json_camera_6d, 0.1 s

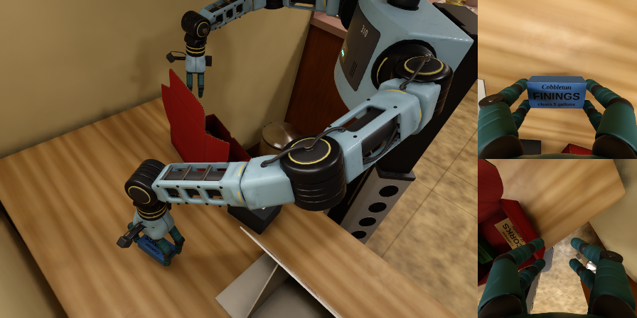R -153 -243 1095, -11 70 70, -12 -71 69, 38, tips 19 -27 131, 19 27 131, -19 27 131, -19 -27 131. L -194 201 748, -11 71 70, -83 -45 33, 80, tips 19 47 131, 19 -49 131, -19 -49 131, -19 47 131. Base. Camera 1541, 11 -71 -70
{"right": {"position": [-0.153, -0.243, 1.095], "rotation": [-0.986, 0.008, -0.168, -0.125, -0.709, 0.694], "gripper": 0.038, "thumb": [0.019, -0.027, 0.131], "index": [0.019, 0.027, 0.131], "middle": [-0.019, 0.027, 0.131], "ring": [-0.019, -0.027, 0.131]}, "left": {"position": [-0.194, 0.201, 0.748], "rotation": [-0.550, 0.538, -0.639, -0.828, -0.454, 0.330], "gripper": 0.080, "thumb": [0.019, 0.047, 0.131], "index": [0.019, -0.049, 0.131], "middle": [-0.019, -0.049, 0.131], "ring": [-0.019, 0.047, 0.131]}, "base": [0.000, 0.000, 0.000]}

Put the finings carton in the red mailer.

{"right": {"position": [-0.152, -0.244, 1.095], "rotation": [-0.986, 0.008, -0.169, -0.124, -0.709, 0.694], "gripper": 0.038, "thumb": [0.019, -0.027, 0.131], "index": [0.019, 0.027, 0.131], "middle": [-0.019, 0.027, 0.131], "ring": [-0.019, -0.028, 0.131]}, "left": {"position": [-0.137, 0.172, 0.753], "rotation": [-0.398, 0.610, -0.685, -0.911, -0.353, 0.215], "gripper": 0.065, "thumb": [0.019, 0.038, 0.131], "index": [0.019, -0.035, 0.131], "middle": [-0.019, -0.035, 0.131], "ring": [-0.019, 0.034, 0.131]}, "base": [0.000, 0.000, 0.000]}
